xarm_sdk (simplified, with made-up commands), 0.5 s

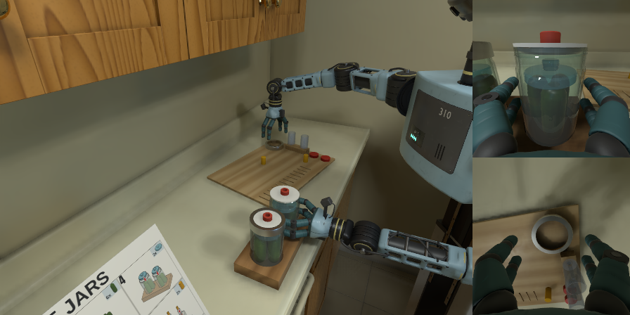R 405 -653 87, -1 1 -100, -77 -63 0, 100, tips 18 -58 131, 19 58 131, -19 58 131, -19 -58 131. L 447 -46 82, 87 -49 0, -49 -87 0, 97, tips 19 56 131, 19 -56 131, -19 -56 131, -19 56 131. Base. Camera 576 637 622, 1 -89 -46, -100 0 -3
right.set_servo_cartesian([405.4, -652.6, 86.6, -179.9, 0.8, -50.7])
right.set_gripper_position(760)
right.move_thumb(18.3, -57.9, 131.1)
right.move_index(18.6, 58.2, 131.2)
right.move_middle(-18.6, 58.3, 131.2)
right.move_ring(-18.6, -57.7, 131.3)
left.set_servo_cartesian([447.3, -46.3, 81.5, -115.8, -89.8, -93.6])
left.set_gripper_position(735)
left.move_thumb(18.5, 56.3, 131.1)
left.move_index(18.6, -56.4, 131.4)
left.move_middle(-18.6, -56.3, 131.2)
left.move_ring(-18.6, 56.0, 131.2)
base.move(0.0, 0.0, 0.0)

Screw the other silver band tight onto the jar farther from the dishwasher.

right.set_servo_cartesian([405.1, -655.5, 68.5, -179.8, 0.0, -50.6])
right.set_gripper_position(758)
right.move_index(18.6, 58.5, 131.2)
right.move_middle(-18.6, 57.6, 131.2)
left.set_servo_cartesian([447.0, -46.2, 81.5, -119.2, -89.8, -90.1])
left.set_gripper_position(734)
left.move_thumb(18.5, 56.4, 131.0)
left.move_index(18.6, -56.5, 131.4)
left.move_middle(-18.6, -56.4, 131.2)
left.move_ring(-18.6, 56.6, 131.1)
base.move(-0.1, 0.1, 0.0)
